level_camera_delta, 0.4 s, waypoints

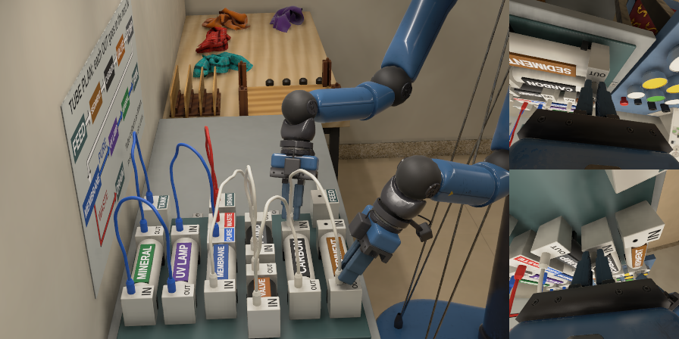R 56 752 1181, -10 86 -50, 98 0 -20, 13. L 148 749 972, -51 86 -3, 6 -1 -100, 12. Base. Camera 848, -1 48 88, 100 3 0

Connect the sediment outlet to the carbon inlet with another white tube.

R499516500504504499487 L499518499502505496488 B500500500
